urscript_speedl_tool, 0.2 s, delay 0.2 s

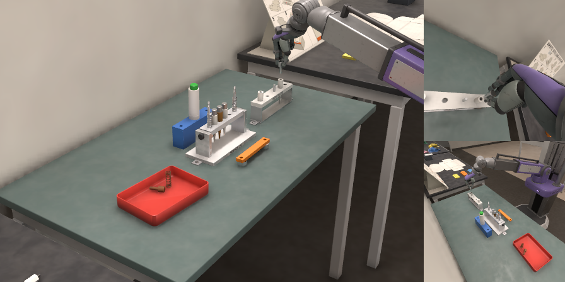R 227 665 1821, 4 100 2, -43 0 90, 7, tips 16 36 121, 23 60 122, 6 56 123, -8 28 65, -17 31 57. Base. Camera 824, 0 47 89, 100 0 0

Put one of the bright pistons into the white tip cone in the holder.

speedl(in_tool([-0.002, 0.000, 0.047, -0.03, 0.05, 0.00]), a=5)
rq_move(255)
set_thumb([0.000, 0.000, 0.000])
set_index([0.000, 0.000, 0.000])
set_middle([0.000, 0.000, 0.000])
set_ring([0.001, 0.004, -0.005])
set_little([0.000, 0.000, 0.000])
set_base([0.000, 0.000, 0.00])
